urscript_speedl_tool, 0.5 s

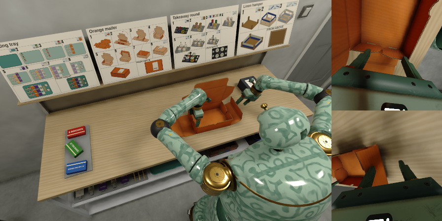R 498 921 773, -36 93 1, 91 34 25, 66. L 174 925 649, 1 100 -2, 26 -2 -96, 88. Base. Camera 1007, 0 79 61, 100 1 0

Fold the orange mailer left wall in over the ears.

speedl(in_tool([-0.002, -0.142, 0.019, 0.00, 0.00, 0.00]), a=5) # right
rq_move(102) # right
speedl(in_tool([0.000, 0.000, 0.000, 0.00, 0.00, 0.00]), a=5) # left
rq_move(55) # left
set_base([0.000, 0.000, 0.000])
